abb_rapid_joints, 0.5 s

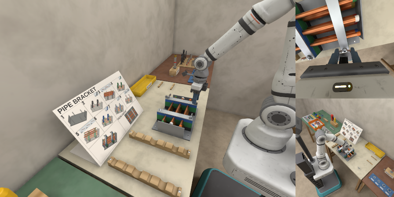R joints 2 5 135 0 40 -7, 401 -11 114, 1 0 -100, 10 -99 0, 37. Torso joints 491. Base. Camera 185 661 558, 55 -63 -54, -77 -64 -4
MoveAbsJ [1.8,5.0,134.9,-0.3,39.7,-7.3], vmax, fine, tool0;
g_MoveTo 37.4;
Set_torso [490.7];
Set_base [0.0,0.0,0.0];

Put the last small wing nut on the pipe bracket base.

MoveAbsJ [1.6,5.5,135.0,-0.5,39.1,-7.0], vmax, fine, tool0;
g_MoveTo 52.5;
Set_base [-0.2,0.0,0.0];
